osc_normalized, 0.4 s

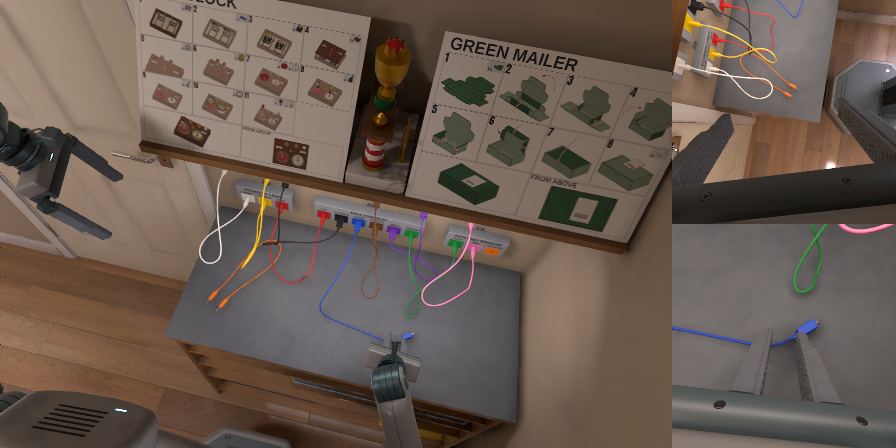R 517 -376 33, 64 -7 -76, -10 -99 0, 28. L 504 271 489, 13 -41 -90, -96 -29 0, 128. Base. Camera 81 -250 1285, 52 8 -85, 21 -98 4

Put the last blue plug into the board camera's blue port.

[0.034, -0.015, 0.108, -0.048, -0.089, -0.373, 0.55, 0.001, 0.002, -0.001, 0.000, 0.000, 0.000, -1.00, 0.000, 0.000, 0.000]
